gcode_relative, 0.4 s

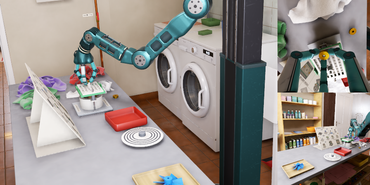R 557 -304 943, 0 0 -100, -73 68 0, 28, tips 0 -23 152, 19 11 152, -19 11 151. Base. Camera 625 1483 1514, -17 -92 -35, -98 20 -7

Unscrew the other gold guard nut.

G91 G1 X0.4 Y-0.2 Z0.1 A0.1 B-0.1 C-32.9 S27.5
M100 (thumb) 0.0 1.1 0.0
